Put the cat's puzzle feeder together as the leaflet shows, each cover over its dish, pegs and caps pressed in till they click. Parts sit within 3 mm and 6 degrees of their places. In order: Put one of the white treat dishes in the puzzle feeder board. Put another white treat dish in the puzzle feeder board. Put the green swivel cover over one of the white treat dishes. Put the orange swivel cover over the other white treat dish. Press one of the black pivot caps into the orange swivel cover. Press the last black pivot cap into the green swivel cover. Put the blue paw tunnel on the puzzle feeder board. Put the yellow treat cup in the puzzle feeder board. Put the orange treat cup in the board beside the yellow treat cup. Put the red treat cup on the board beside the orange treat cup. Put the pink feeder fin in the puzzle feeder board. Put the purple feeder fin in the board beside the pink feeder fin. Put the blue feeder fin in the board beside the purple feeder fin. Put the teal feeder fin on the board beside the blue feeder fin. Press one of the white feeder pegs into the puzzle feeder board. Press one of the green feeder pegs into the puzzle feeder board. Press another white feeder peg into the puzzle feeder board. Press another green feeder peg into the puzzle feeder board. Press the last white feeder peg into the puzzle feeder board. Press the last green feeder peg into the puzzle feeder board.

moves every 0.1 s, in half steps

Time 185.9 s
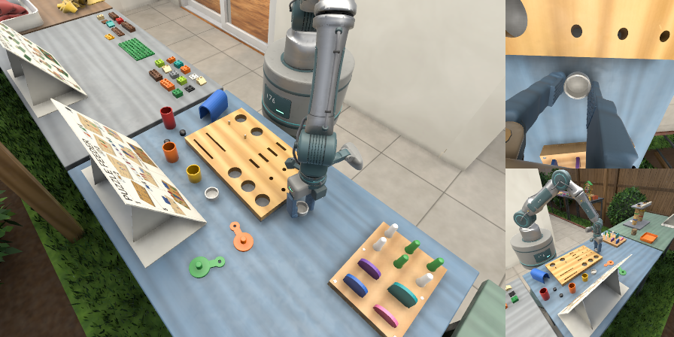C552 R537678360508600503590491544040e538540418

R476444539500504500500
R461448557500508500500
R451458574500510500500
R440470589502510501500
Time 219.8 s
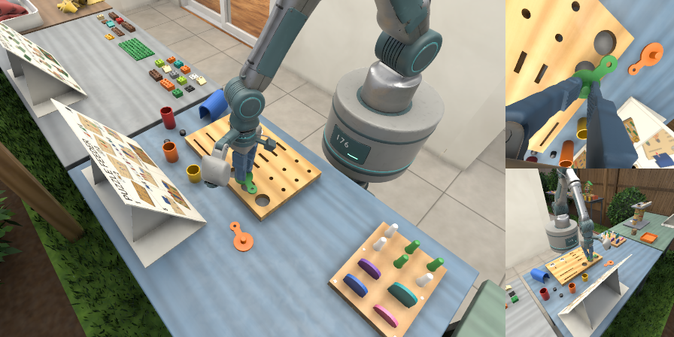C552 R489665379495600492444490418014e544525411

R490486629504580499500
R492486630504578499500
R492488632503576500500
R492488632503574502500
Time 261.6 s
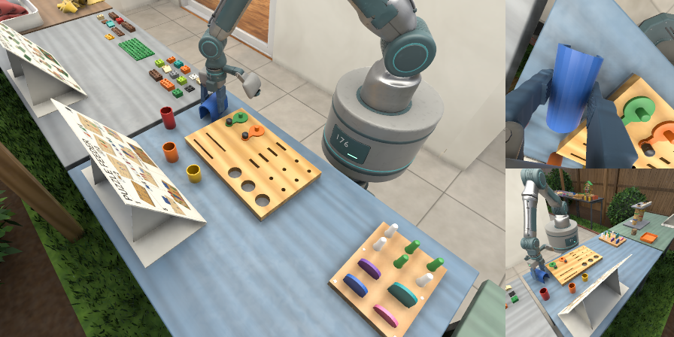C552 R467677464501600499590499456055e526538454

R503442483501478502500
R503436463501462502500
R504440440500446500500
R505454423499434498500
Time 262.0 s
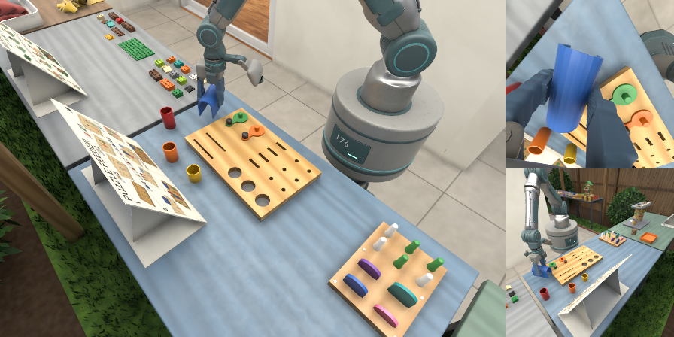C552 R467666458500600499597500475055e532530449

R503468414500428500500
R503478412500428500500
R505488410500430500500
R505494413500434502500
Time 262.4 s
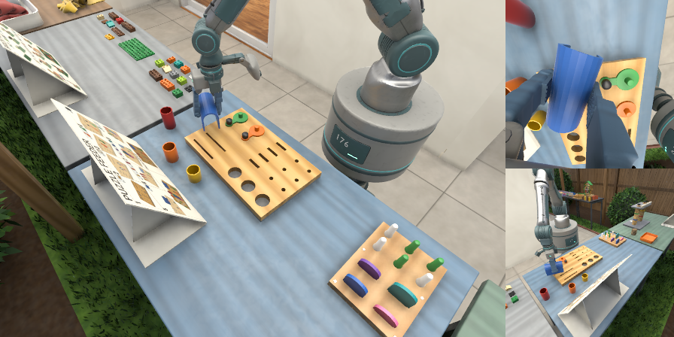C552 R467660440501600500596499528055e534528439

R505500421499444502500
R503506432497456501500
R503518450498470499500
R504526468500482500500
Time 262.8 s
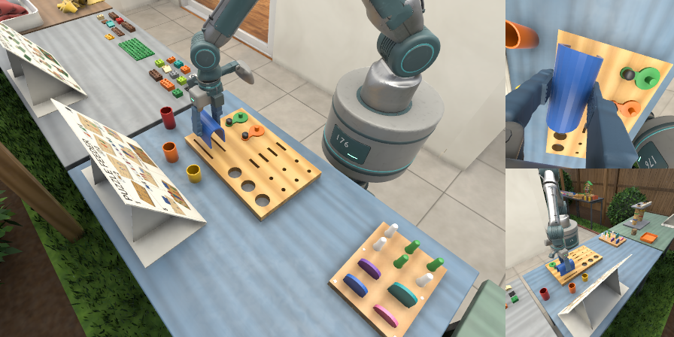C552 R468662423502600500577499564055e533529432

R503524484499492502500
R502518494
R503510500
R501504501
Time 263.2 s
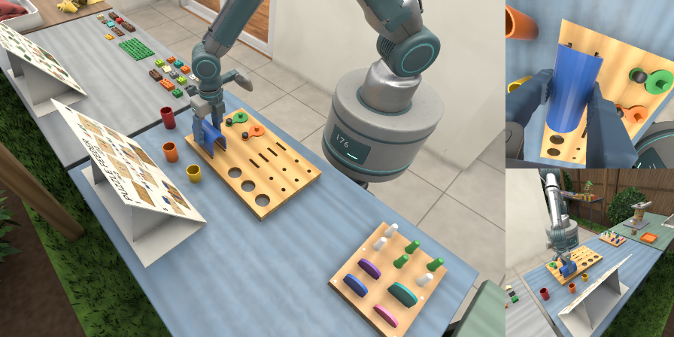C552 R468667421501600500575499567055e530532430

hold
hold
hold
R500498500501500501500
R497502500
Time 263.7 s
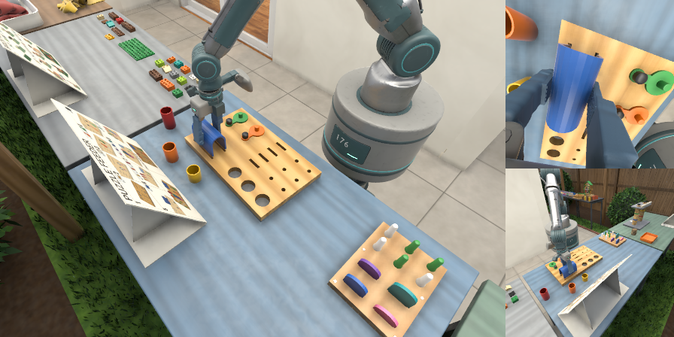C552 R467668421501600500575499567055e530532430

R499504499
R500504500
R503504500
R503504500
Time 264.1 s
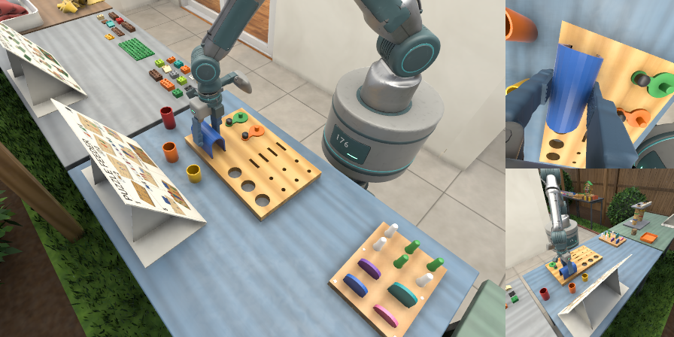C552 R467669421501600500575499567055e529533430

R503504500
R503504500
R503506500
R503508500
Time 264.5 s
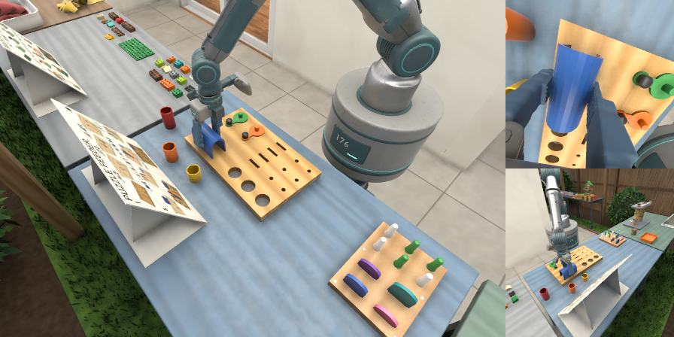C552 R467671421501600500575499567055e528534430

R501510501
R500510500
R503512500
R503510500
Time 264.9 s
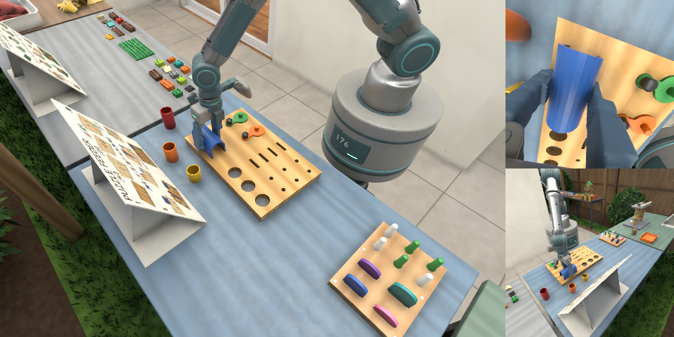C552 R467674421501600500575499567055e527536430

R503504500
hold
hold
R503500500500500500510
R503500500500500500509
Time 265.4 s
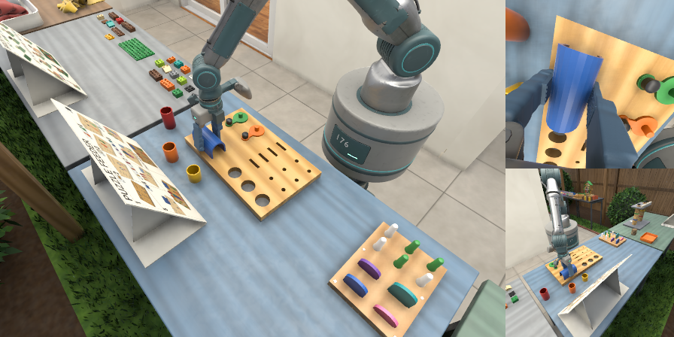C552 R467675421501600500575499567057e526536430

hold
hold
R503496500
R504494501
R504482501
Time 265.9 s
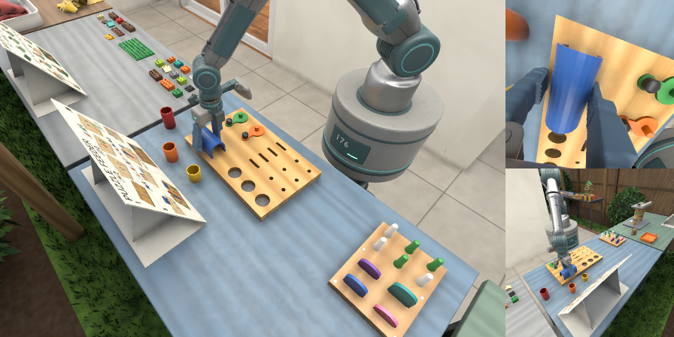C552 R467675421501600500575499567064e527536430

R503466500
R503448500
R503432500
R499428492500500500496
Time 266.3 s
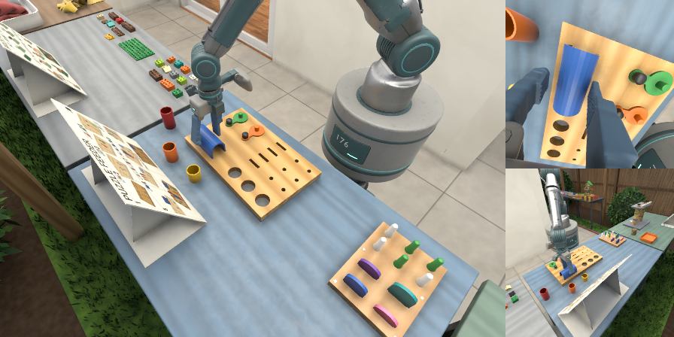C552 R467665421501600500575499567064e532531430

R496436478
R487458454501500499490
R482480430
R478500414500502500500
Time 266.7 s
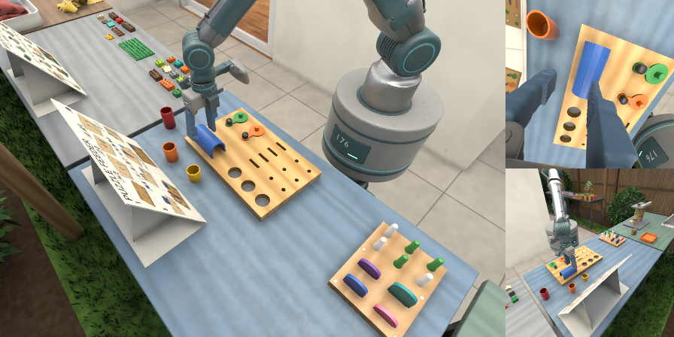C552 R464656412501600501575498567054e534529426

R478514413
R481522425498502499500
R484528436
R488532453
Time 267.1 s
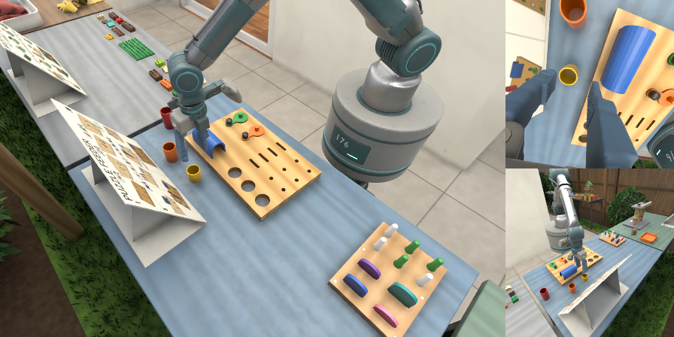C552 R459660396502600501576498565054e529536417

R495534469
R499530486
R500522494
R501516498
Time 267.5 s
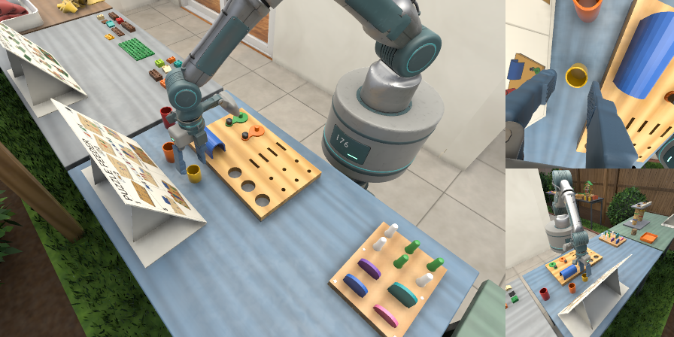C552 R458667391502600501576498565054e526542414

R503508500
R503502500
hold
hold
hold
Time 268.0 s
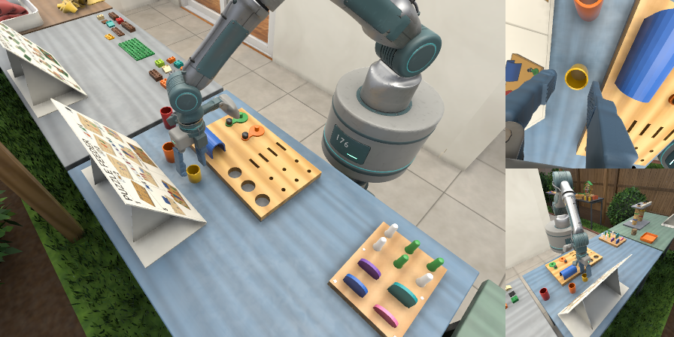C552 R458669391502600500576498565054e526542414

R499506502
R494518500
R496526499
R500528500
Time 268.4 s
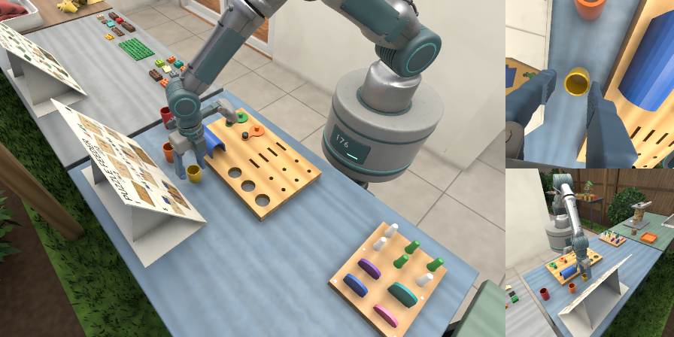C552 R457673391502600501576498565054e524545414

R503522500
R501518498
R501510498
R501506498
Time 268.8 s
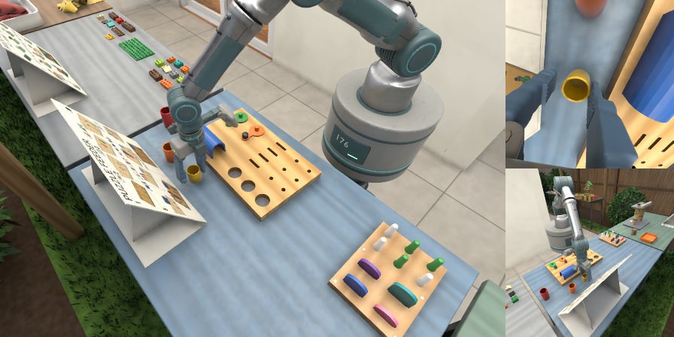C552 R457677391502600500576498565054e522548413

hold
R500498500
R500496500500500500482
hold
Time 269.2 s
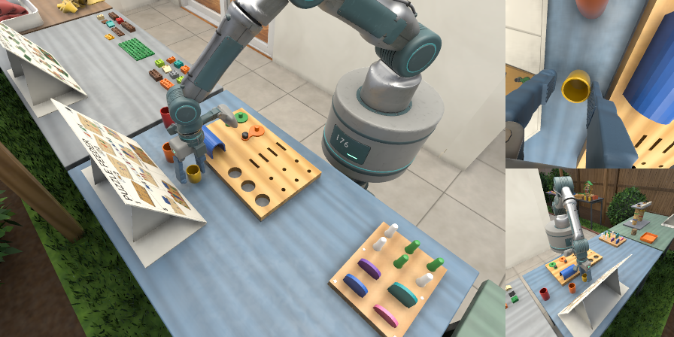C552 R456678391502600500576498565054e522548413

hold
hold
hold
hold
R503498500502500501493
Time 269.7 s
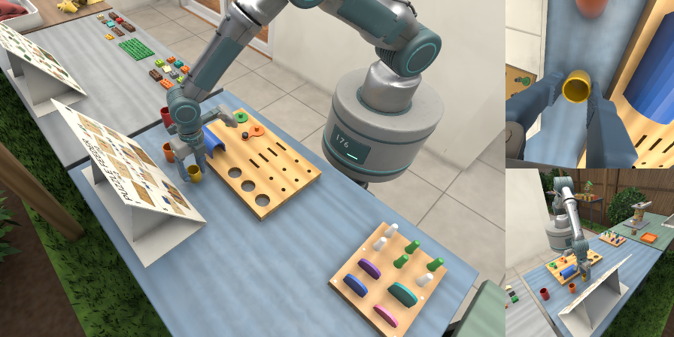C552 R456678391502600500576498565041e522548413

R503498500502500501504
hold
hold
hold
hold
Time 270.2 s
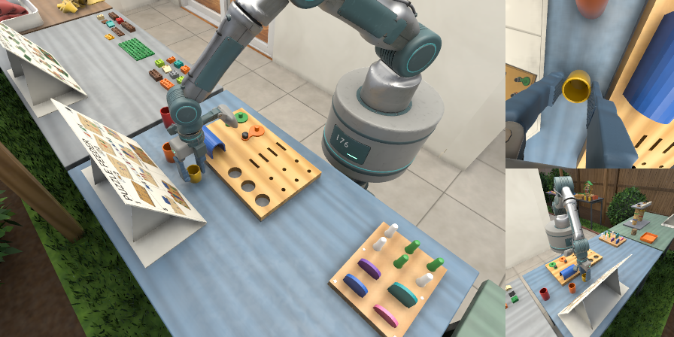C552 R456678391502600501576498565041e522548413

R507480498
R515460495
R540446484
R566448472
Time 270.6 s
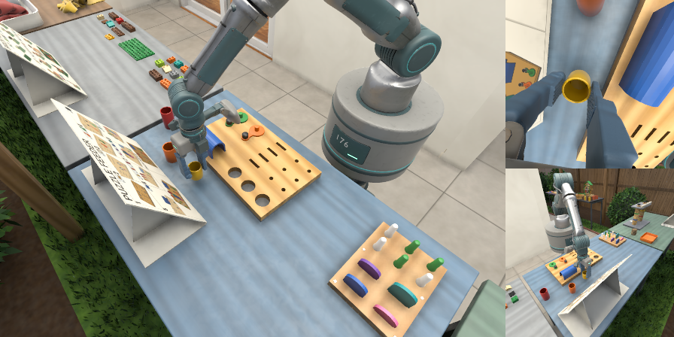C552 R460671389501600501576498566041e526543413

R592454461
R609460454498500499500
R617468453
R617476453
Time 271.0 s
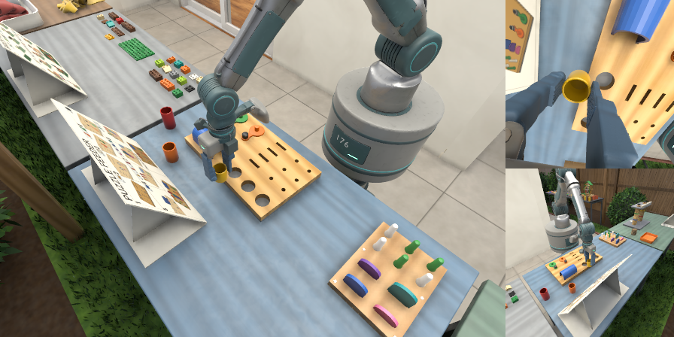C552 R481663380500600500576499565041e540529409

R607484455
R597488457
R585494465
R573502470
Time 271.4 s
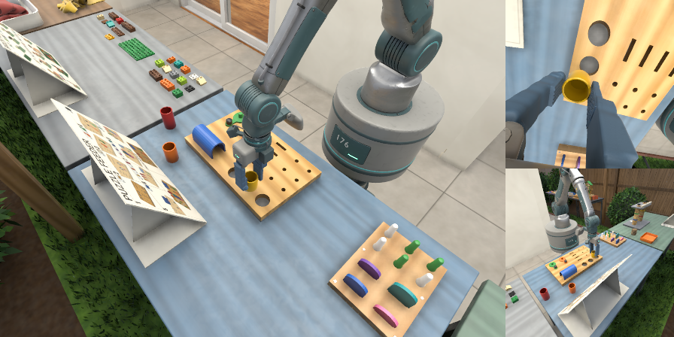C552 R502661371501600501576499565041e551522405

R555512479
R540522484
R522524493
R507520498
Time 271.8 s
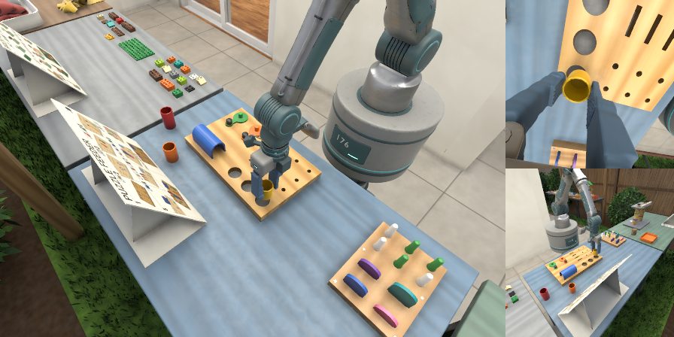C552 R511665367501600501576499565041e553523401

R502512501
R502506501
hold
R502498501
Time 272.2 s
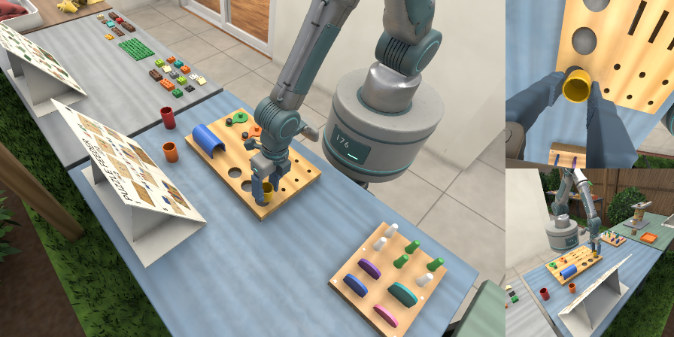C552 R511667367502600500576499565041e552524400

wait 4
R500498503
hold
hold
hold
R494500495
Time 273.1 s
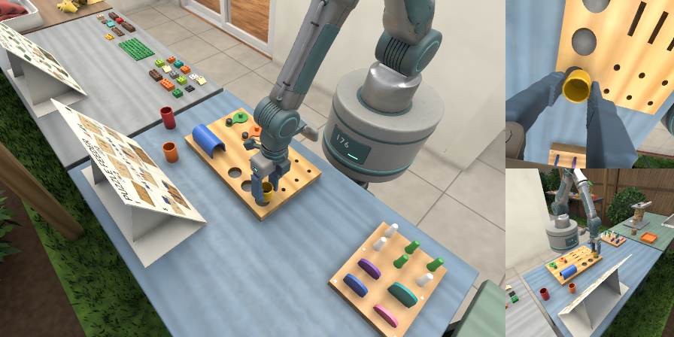C552 R511667367502600500576499565041e552524400

R488502490
R491504492
R497504497
R502504501
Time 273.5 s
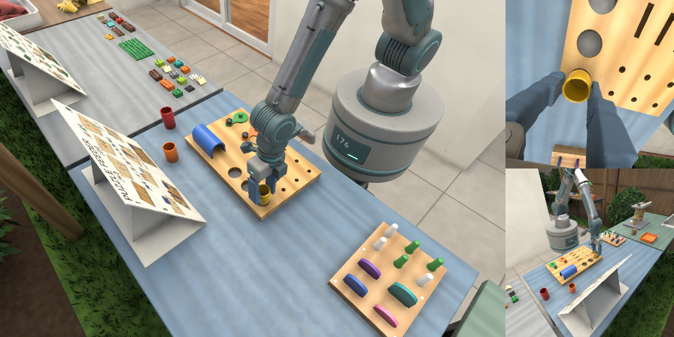C552 R509669366502600500576498565041e551526399

R502504501
R502506501
R502506501
R502508501
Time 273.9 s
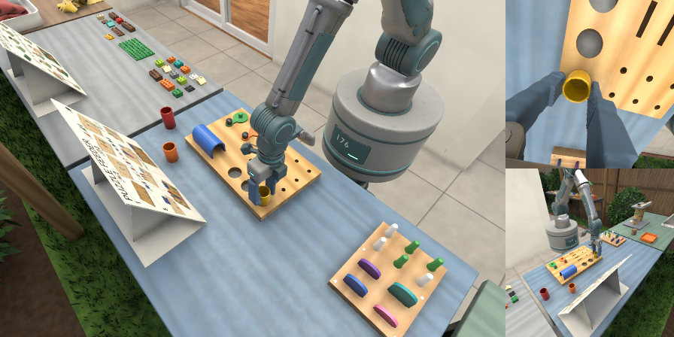C552 R509670366502600500576499565041e550527398

R502510501
R502510501
R502510501
R503512500
